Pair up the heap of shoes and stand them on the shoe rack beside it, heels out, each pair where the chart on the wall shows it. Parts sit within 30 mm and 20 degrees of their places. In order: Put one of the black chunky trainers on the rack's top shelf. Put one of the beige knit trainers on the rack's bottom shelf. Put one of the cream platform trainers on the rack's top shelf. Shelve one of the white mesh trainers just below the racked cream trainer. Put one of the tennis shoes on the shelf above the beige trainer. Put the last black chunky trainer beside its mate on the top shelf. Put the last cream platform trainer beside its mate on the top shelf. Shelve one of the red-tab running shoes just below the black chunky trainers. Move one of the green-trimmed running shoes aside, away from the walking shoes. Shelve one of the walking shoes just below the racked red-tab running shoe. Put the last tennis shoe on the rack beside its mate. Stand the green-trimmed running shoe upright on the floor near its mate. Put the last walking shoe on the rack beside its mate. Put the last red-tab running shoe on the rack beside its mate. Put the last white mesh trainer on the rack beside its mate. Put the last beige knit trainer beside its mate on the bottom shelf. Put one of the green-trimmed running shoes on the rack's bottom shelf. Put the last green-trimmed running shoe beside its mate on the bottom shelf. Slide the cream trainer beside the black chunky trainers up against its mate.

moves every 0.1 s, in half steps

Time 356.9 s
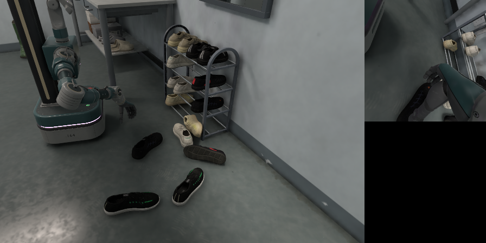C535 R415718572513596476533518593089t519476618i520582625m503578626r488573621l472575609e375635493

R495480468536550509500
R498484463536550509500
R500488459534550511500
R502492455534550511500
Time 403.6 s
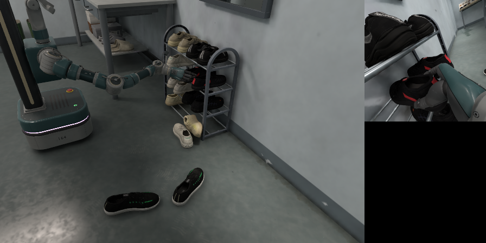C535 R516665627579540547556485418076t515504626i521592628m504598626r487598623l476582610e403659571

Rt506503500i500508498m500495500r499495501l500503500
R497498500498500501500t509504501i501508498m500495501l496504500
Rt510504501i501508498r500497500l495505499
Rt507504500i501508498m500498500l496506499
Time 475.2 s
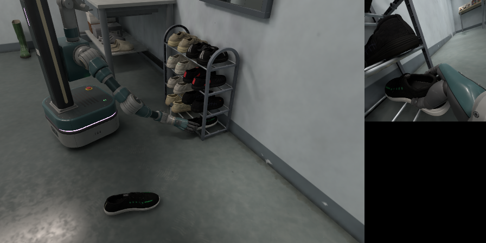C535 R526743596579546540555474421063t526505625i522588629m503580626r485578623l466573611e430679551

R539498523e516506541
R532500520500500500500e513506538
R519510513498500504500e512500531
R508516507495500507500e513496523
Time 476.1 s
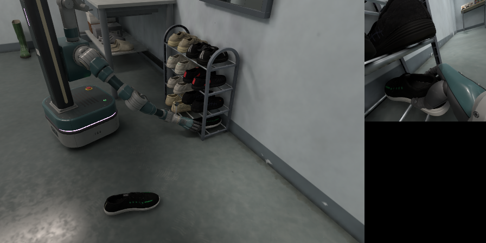C535 R533746600577550539556475421063t526505625i522588629m503580626r485578623l466573611e434679560

Rt486490500m500517500r499519500l503505500
Rt486496501i499508497m500518500r500519499l505505500
Rt493496500m500513499r500516498l505504500
Rt499495498i500500499m500500499r500501500l499504500
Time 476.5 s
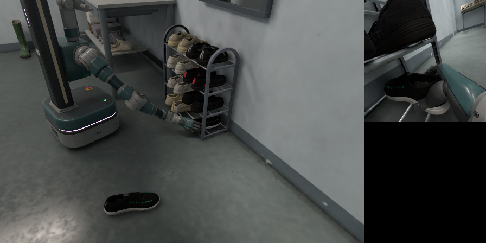C535 R533746601577550539556475421083t514500626i521596626m503599626r485599622l470580612e434679560

R500498500500500500500t502493497i500497500m500494500r500495501l495506499
Rt502490497r500493501l495507498
R500498500t497493499r501497499l500510497
Rt494498500m501499500r502499499l504509497
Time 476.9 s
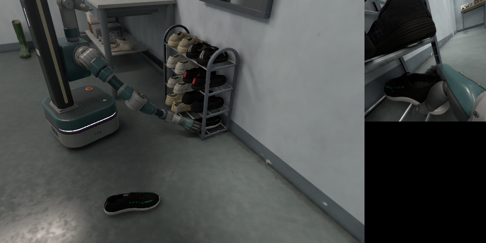C535 R533746600577550539556475421089t514490623i521594626m503593626r485593623l466588610e434679560

Rt494500500m501500499r502501499l505507497
hold
hold
R477490488t506501501i500509500m500510500r500510500l501510495
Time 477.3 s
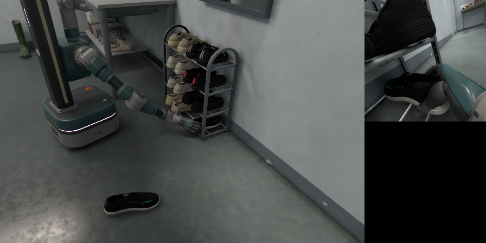C535 R533746600577550539556475421089t509490623i521594626m504593625r487594622l472591608e434679560

R454482475t507498500m500513500r500512500
R440476464t505498500i500509498r500510499l500509496
R434474463l499506497
R429470457l499506497
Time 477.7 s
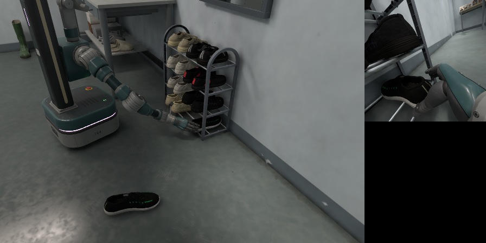C535 R523743595577550538556475421096t515488623i521603625m504606625r487606622l473600605e433674547

R424470451
R427470441506498501500
R430472433511494504500
R437472425514492504500
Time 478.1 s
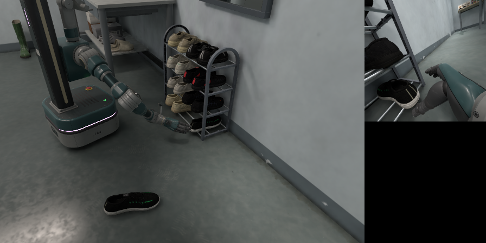C535 R506736583576550542558478421096t515488623i521604625m504606625r487607621l472605602e431662533

R441474421517490505500
R446476423514492504500
R449478431508494504500
R469484458
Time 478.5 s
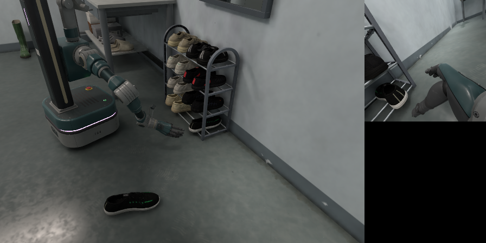C535 R495732570572548550562486423096t515488623i521604625m504606625r487607621l472605602e430646524

hold
R499500498
hold
B499499499
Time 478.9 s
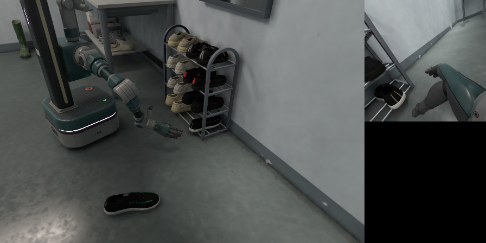C535 R493731566572548551563487423096t515488623i521604625m504606625r487607621l472605602e430644524

B495500492
B487500480
B476502465
R498496501502500499500 B467502451
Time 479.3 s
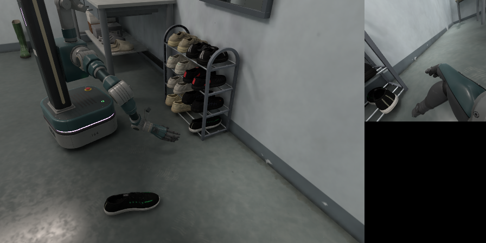C535 R487731555574548547559487420096t515488623i521604625m504606625r487607621l472605602e423644516

B460503439
R500498500 B455504431
B452505426
B450506424
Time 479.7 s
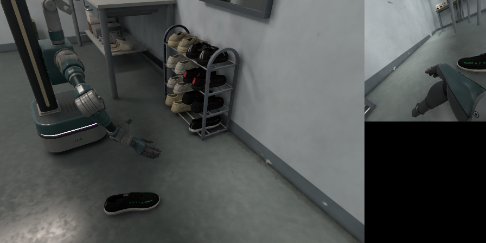C535 R461730515582547532542487410096t515488623i521604625m504606625r487607621l472605602e390644489

B451505425
B454505429
B459504436
B465503446
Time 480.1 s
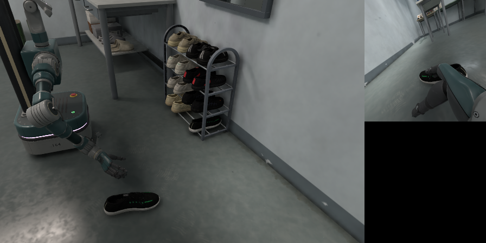C535 R423730478587547514523487403096t515488623i521604625m504606625r487607621l472605602e349644468

B473502459
B482501473
B492501487
hold
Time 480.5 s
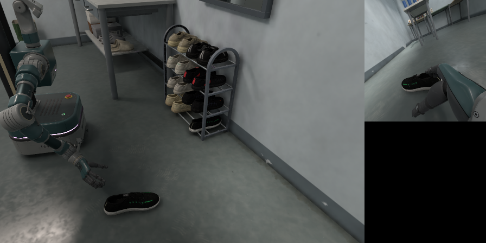C535 R405730465588547506514487402096t515488623i521604625m504606625r487607621l472605602e330644461

hold
hold
hold
hold
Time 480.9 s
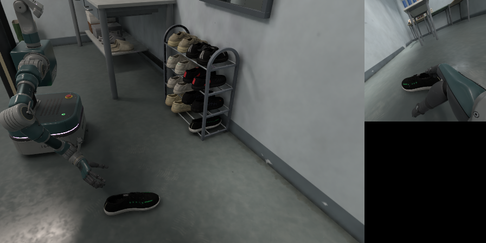C535 R406731465588547506514487402096t515488623i521604625m504606625r487607621l472605602e331644462

R489506458502498499500
R479516414504496499500
R472520389512494498500
R475522389516490497500
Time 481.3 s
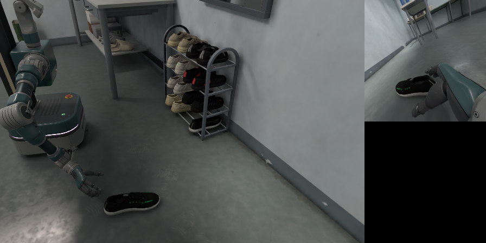C535 R403733451588546511517491402096t515488623i521604625m504606625r487607621l472605602e330641461

R490534402516490497500
R508544424513492500500
R510532458
R504510486
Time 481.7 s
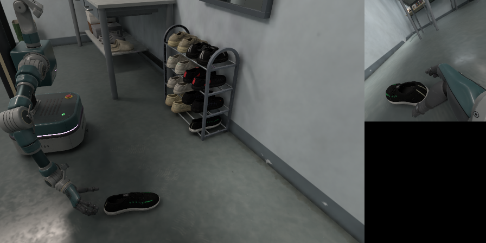C535 R402741435588544521523500403096t515488623i521604625m504606625r487607621l472605602e328647462

hold
hold
hold
hold
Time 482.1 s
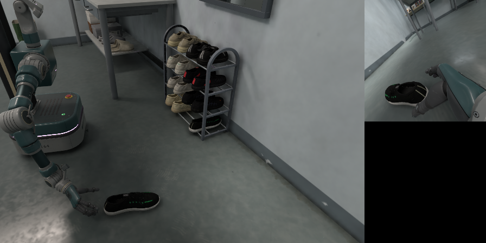C535 R402741435588544520522500403096t515488623i521604625m504606625r487607621l472605602e328647462

R503498503
R504498505502500499500
hold
R501500502
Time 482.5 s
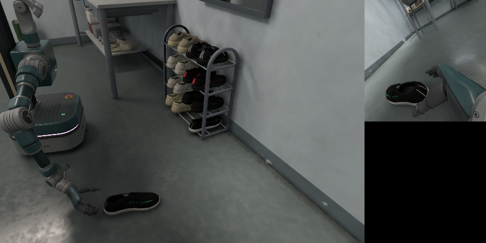C535 R403741436588543520522500402096t515488623i521604625m504606625r487607621l472605602e328648462

hold
hold
R525512503501498502500
R549528507503496503500
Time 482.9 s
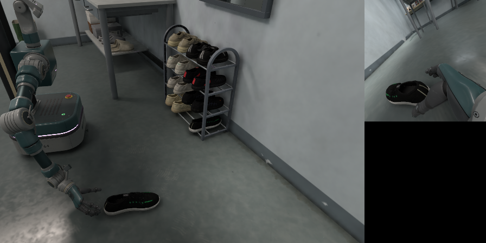C535 R407743436587544521523501403096t515488623i521604625m504606625r487607621l472605602e328649462

R556532509501496504500
R549528509500496503500
R543522509
R539520510
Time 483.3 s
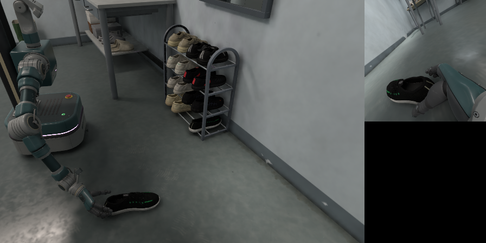C535 R416748438586545524526502403096t515488623i521604625m504606625r487607621l472605602e330659466

R539518510
R536518509
R522510508
hold
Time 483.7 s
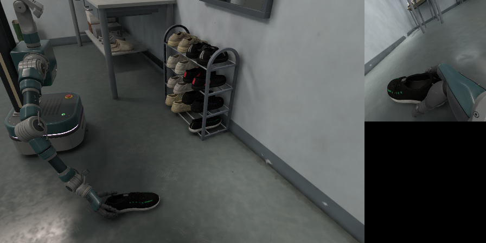C535 R423752439586545524525502403096t515488623i521604625m504606625r487607621l472605602e333665470

hold
R499498498
hold
Rt501506501m500492500r500493500l500495503
Rt503518502i501496501m500481501r500484503l499487506
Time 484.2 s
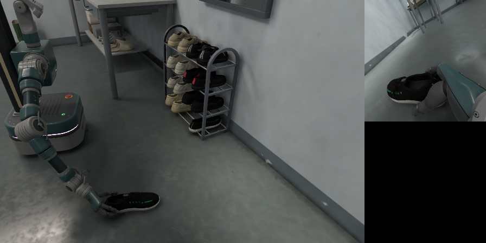C535 R422752439586545523525502403096t515490624i521604625m504604625r487605621l472603603e333665470

Rt504530503i501481504m500481501r499481502l496484507
Rt504530500m500484500r499481501l497485505
Rt503522498i500492501m500484499r500481499l499488503
Rt504533495i501500500m500484498r501482499l499487502
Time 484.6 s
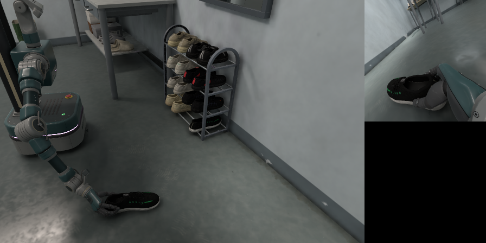C535 R422752439586545523525502403066t520505626i522587629m504586626r486586623l470585610e333665470

Rt501534495i501502500m500483497r501482498l500486501
Rt497534496m500483497r502482497l500487501
Rt493533496i501500500m500482496l502488500
Rt490532496i500499500l503490499
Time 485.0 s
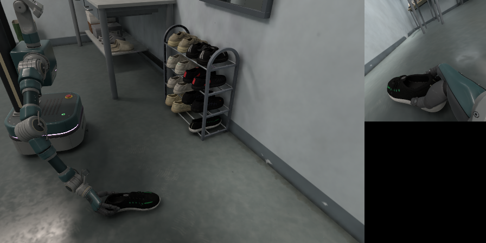C535 R423751439586545523526501403064t527506625i523588629m502582626r485581623l469576611e333665470

Rt489533496
hold
hold
R498482501
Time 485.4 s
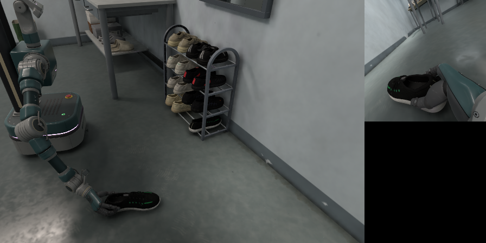C535 R423751439586545524526501403064t527505625i523587629m502581626r485581623l469575611e333665470

R498462501
R500444497
R502440499
R502434496
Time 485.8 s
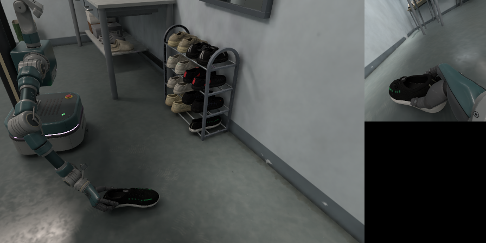C535 R422741439586546523525502403064t527505625i523587629m502580626r485580623l469575610e332655465

R502436499
R502456499
R500482500
hold
